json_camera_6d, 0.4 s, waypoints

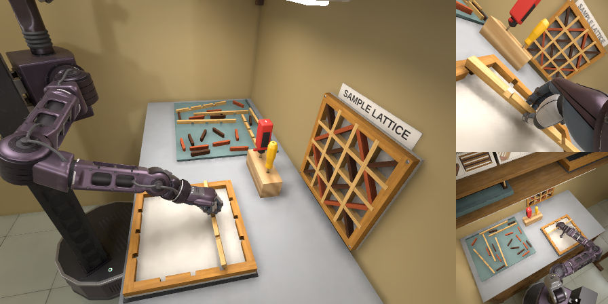R -50 175 694, 24 78 57, 95 -30 2, 7, tips 12 30 105, 20 50 105, 5 50 105, -8 36 47, -18 35 43. Base. Camera 614, 5 -79 -61
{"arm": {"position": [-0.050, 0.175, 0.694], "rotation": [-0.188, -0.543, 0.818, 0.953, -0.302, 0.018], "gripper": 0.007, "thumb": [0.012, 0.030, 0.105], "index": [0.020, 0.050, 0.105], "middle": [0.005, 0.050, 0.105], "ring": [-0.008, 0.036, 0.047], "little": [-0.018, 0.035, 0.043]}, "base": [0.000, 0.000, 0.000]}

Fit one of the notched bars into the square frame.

{"arm": {"position": [-0.050, 0.181, 0.696], "rotation": [-0.187, -0.543, 0.818, 0.953, -0.302, 0.018], "gripper": 0.000, "thumb": [0.013, 0.042, 0.100], "index": [0.019, 0.044, 0.103], "middle": [0.005, 0.043, 0.102], "ring": [-0.008, 0.036, 0.047], "little": [-0.018, 0.035, 0.043]}, "base": [0.000, 0.000, 0.000]}
